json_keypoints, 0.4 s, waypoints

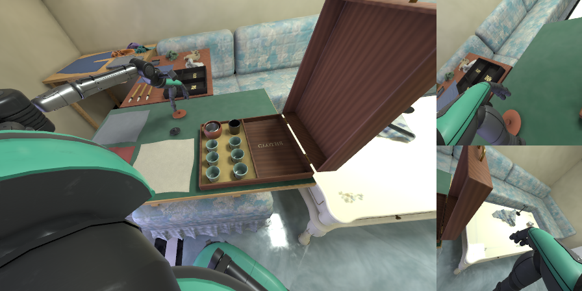R 438 -235 1114, 0 0 -100, 100 0 0, 96, tips 15 -12 123, 21 106 124, 4 106 125, -13 107 122, -28 104 102. L 523 569 860, 0 -1 -100, -98 -21 1, 86, tips 15 4 124, 24 -97 125, 6 -98 125, -10 -40 66, -21 -39 59. Base. Head 35 40. Camera 155 49 1226, 49 44 -75, 56 -82 -11
{"right": {"points": [437.5, -234.5, 1233.5, 379.9, -234.7, 1113.3, 495.9, -234.9, 1113.7], "thumb": [14.9, -12.0, 123.1], "index": [21.1, 105.6, 124.2], "middle": [3.9, 106.3, 125.3], "ring": [-12.6, 106.7, 121.6], "little": [-28.1, 104.4, 102.2]}, "left": {"points": [523.9, 569.4, 980.4, 471.5, 557.2, 860.7, 575.2, 579.9, 860.1], "thumb": [14.9, 3.6, 123.9], "index": [24.0, -97.3, 125.2], "middle": [6.4, -97.7, 125.1], "ring": [-9.7, -40.5, 65.7], "little": [-21.5, -39.2, 59.4]}, "base": [0.0, 0.0, 0.000], "head": [0.611, 0.697]}

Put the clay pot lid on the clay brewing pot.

{"right": {"points": [438.5, -234.9, 1233.4, 380.4, -234.9, 1113.5, 496.4, -234.9, 1113.4]}, "left": {"points": [533.9, 621.3, 956.4, 479.9, 603.4, 836.8, 586.5, 638.0, 836.0], "thumb": [15.0, 7.2, 124.5], "index": [24.0, -100.4, 125.8], "middle": [6.4, -100.4, 125.5], "ring": [-9.7, -40.0, 66.2], "little": [-21.2, -39.6, 58.5]}, "base": [-0.1, 0.0, 0.000], "head": [0.612, 0.695]}
